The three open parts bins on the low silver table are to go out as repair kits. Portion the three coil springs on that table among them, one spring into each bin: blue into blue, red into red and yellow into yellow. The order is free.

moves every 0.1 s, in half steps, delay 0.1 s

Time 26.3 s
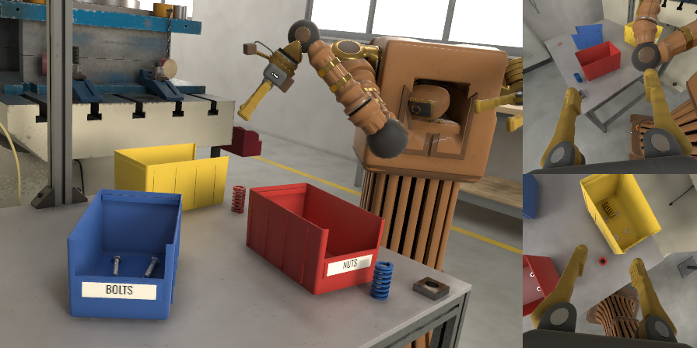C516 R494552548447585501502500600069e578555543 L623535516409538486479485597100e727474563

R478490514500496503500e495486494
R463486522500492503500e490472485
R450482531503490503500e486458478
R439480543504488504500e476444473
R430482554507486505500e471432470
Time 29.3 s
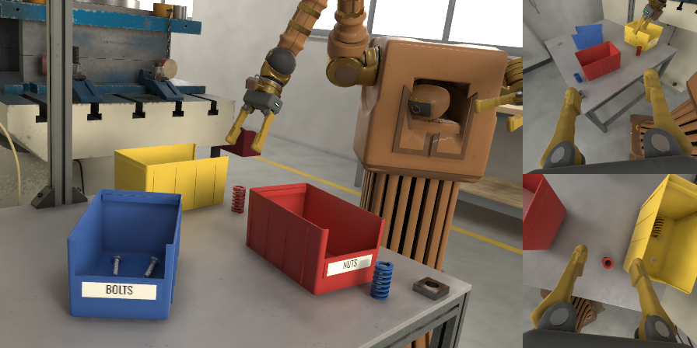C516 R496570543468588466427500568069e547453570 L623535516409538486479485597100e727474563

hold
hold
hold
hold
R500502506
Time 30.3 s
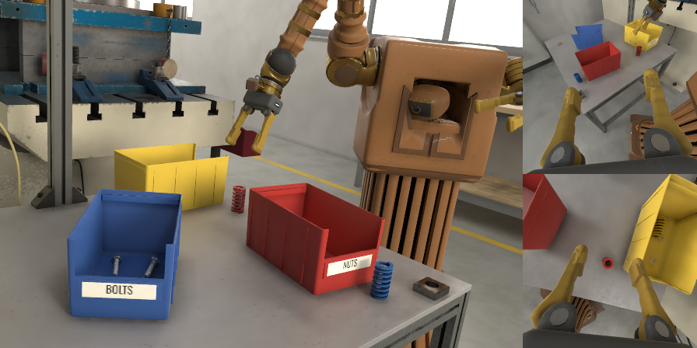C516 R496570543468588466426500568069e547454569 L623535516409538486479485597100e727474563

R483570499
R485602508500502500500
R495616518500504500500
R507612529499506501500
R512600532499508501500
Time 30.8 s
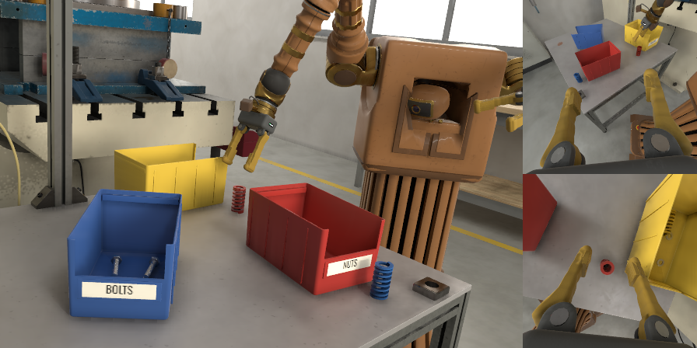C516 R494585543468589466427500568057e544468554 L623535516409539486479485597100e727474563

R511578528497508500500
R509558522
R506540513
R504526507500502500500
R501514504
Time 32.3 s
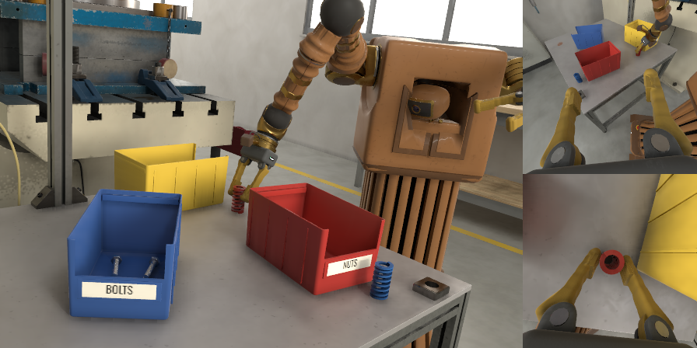C516 R496603548466588468431500572030e542490541 L623535516409538486479485597100e727474563

hold
R496472498
R494444490
R493406477500496500500
R498386467500492500500
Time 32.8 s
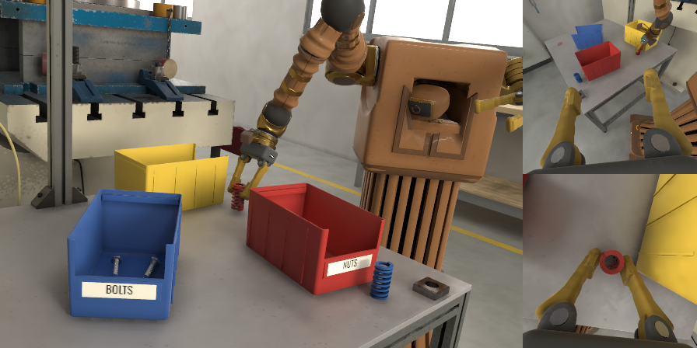C516 R495598546466588467431500572030e543481545 L623535516409538486479485597100e727474563

R508378455500478500500
R524384449500466500500
R536400447499456501500
R546418446499452501500
R551436446500450500500
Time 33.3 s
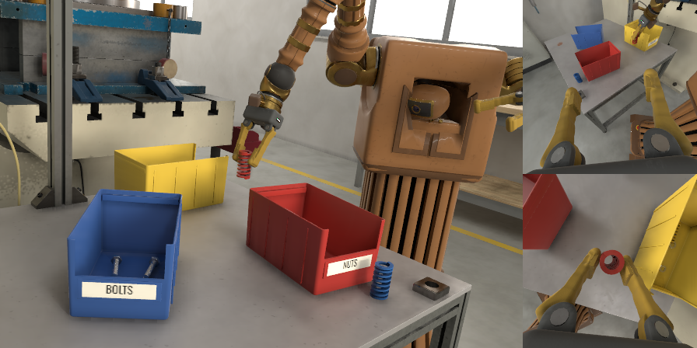C516 R498576537472588462420500560030e547459562 L623535516409538486479485597100e727474563

R556450445500448500500
R557462444499450499500e434478558
R559474443500450497500e405494555
R557484441501452499500e356518561
R551486436500452500500e307554569
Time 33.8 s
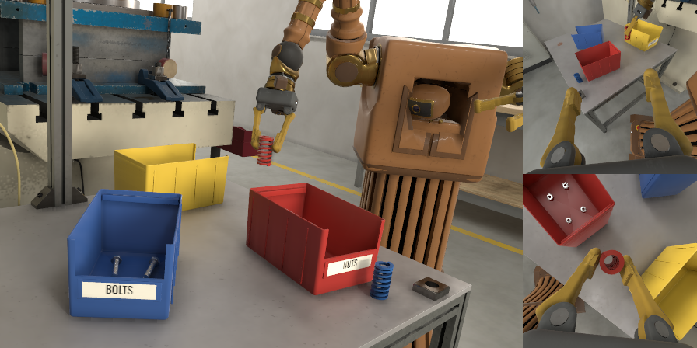C516 R511566523489589455403500523030e536449582 L623535516409538486479485597100e727474563

R550486426497454500500e294588554
R552486417494454500500
R555494414497456500500
R557502414499458499500
R545506436499468499500
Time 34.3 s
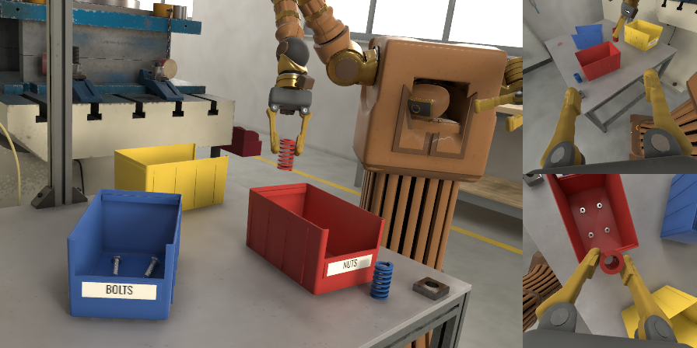C516 R521564505504588454401499490030e505466589 L623535516409538486479485597100e728474562

R526504466
hold
hold
hold
hold
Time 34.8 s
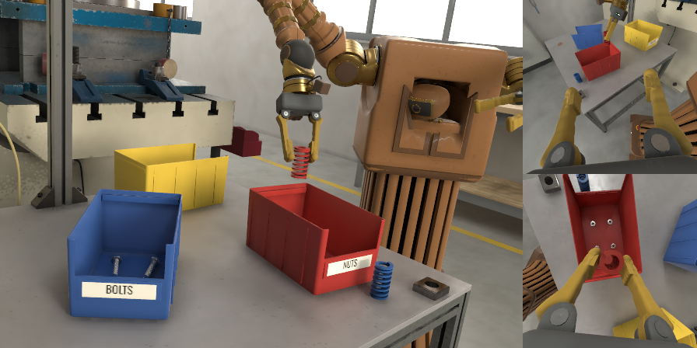C516 R526564498510588454402500479030e502470586 L623535516409538486479485597100e728474562

hold
hold
R502498506
hold
hold
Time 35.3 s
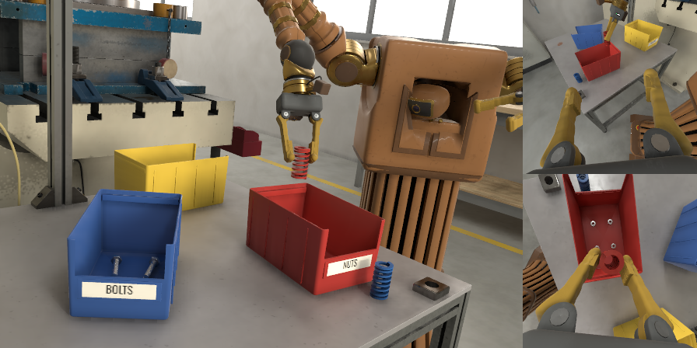C516 R526564498510588454402500479030e502470586 L623535516409538486479485597100e727474562

R501498504
hold
hold
R508532485
R515568465
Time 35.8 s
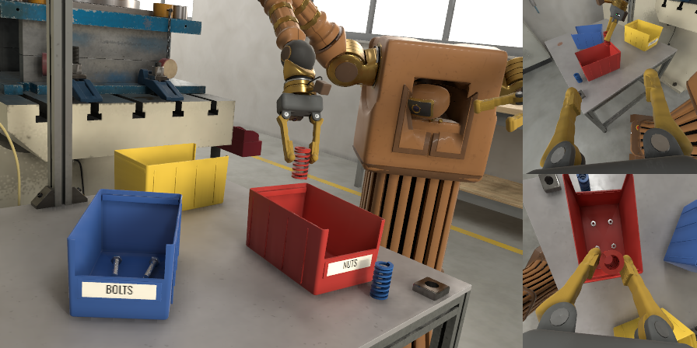C516 R526565498510588454402500479030e502470586 L623535516409538486479485597100e727474562

R523602450
R527616446e559570359
R529618448500498500500e562582365
R528616454e558592379
R525600462
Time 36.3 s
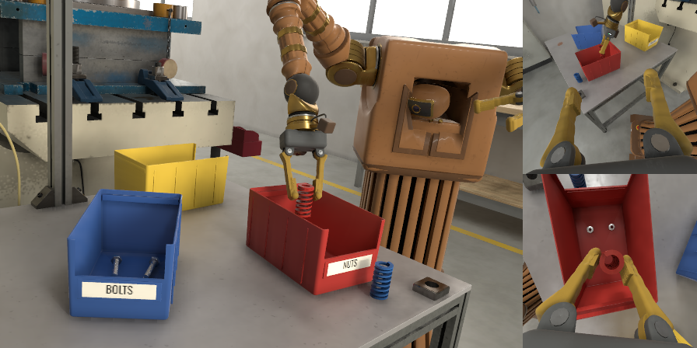C516 R530586487510589455402501479030e514479560 L623535516409538486479485597100e728474563

R521580476
R516554488
R511538498
R508526503
R508518506500500500519
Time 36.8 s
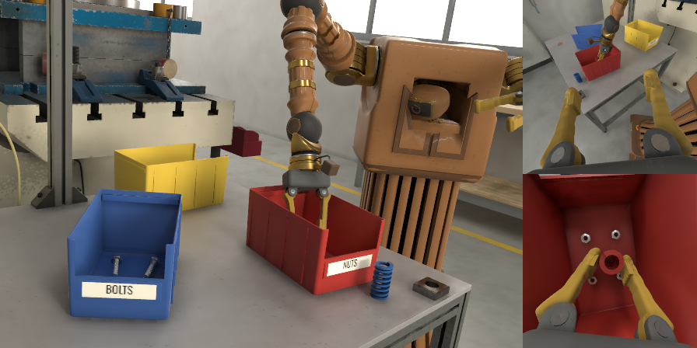C516 R532600481511589455402501479030e521486551 L623535516409538486479485597100e727474563

R508512509
hold
hold
hold
hold
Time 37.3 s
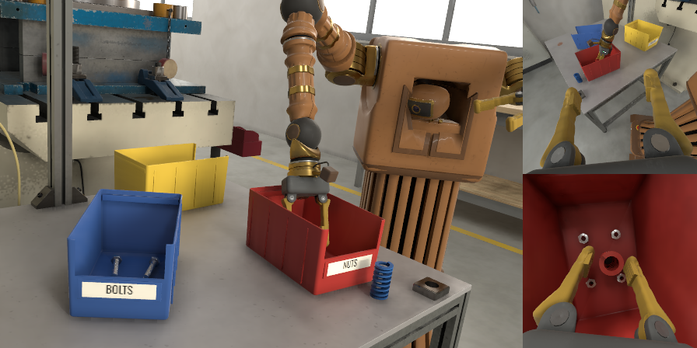C516 R532602480511589455402501479049e521489550 L623535516409538486479485597100e727474563

R509468510497512500500
R508434509496524501500
R508406506493538504500
R508402503494544505500
R507406499494548505500
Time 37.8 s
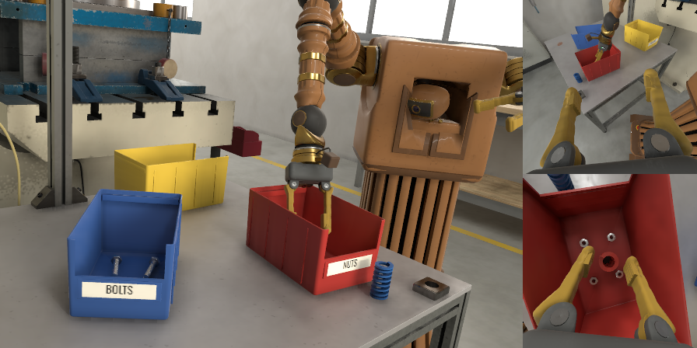C516 R532591480503588452400500493049e539475550 L623535516409538486479485597100e727474563

R509410495493550504494
R515416492493550504500
R522420489493548504500
R526424485493548504500
R530430479493548504500
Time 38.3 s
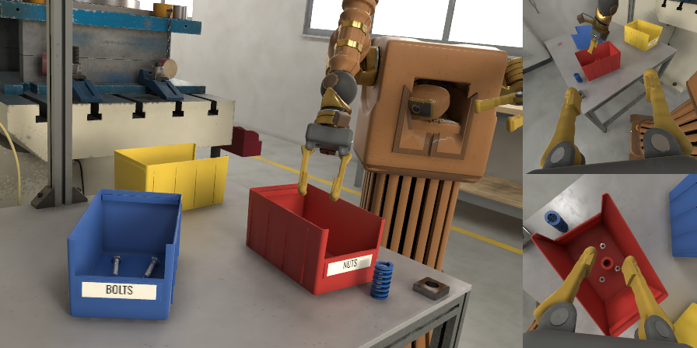C516 R534572477482585450404497529043e558464555 L623535516409538486479485597100e727474563

R535436477494548502500
R540444473494546502500
R549452467494546502500e529534472
R555460462494546502500e521548460
R563472457493548504500e514564447
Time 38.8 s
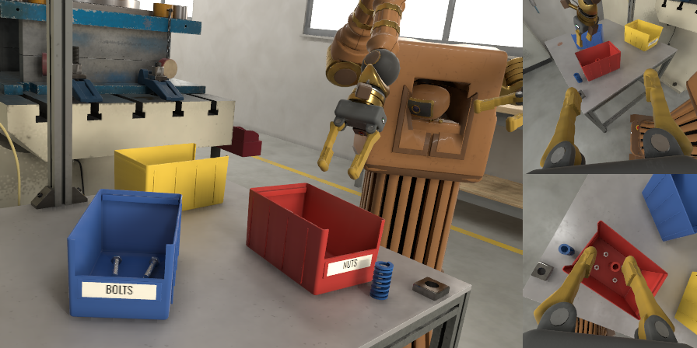C516 R541561472466583455418498558043e568463557 L623535516409538486479485597100e727474563

R565480453493548504500e512580436
R571496450493548504500e513604424
R574508451494544502500e516624419
R572528455494536502500e520642420
R560542462496528501500e517648429
